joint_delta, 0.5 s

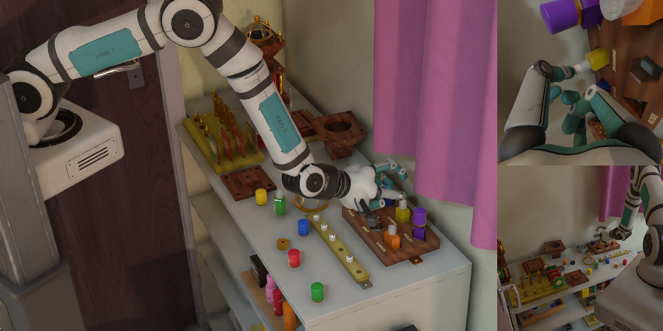R joints 52 62 97 -43 -44 -93, 579 -481 85, 82 -30 -48, 17 94 -29, 32, tips 0 -27 146, -21 7 87, -10 -14 112, -17 23 146, -39 -13 146. Torso joints 766. Base. Camera -594 -1286 1115, 57 61 -55, 69 -72 -8

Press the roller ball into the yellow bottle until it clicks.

R499466540489502514501t500501498i501499506m498498493r500499500l500500500
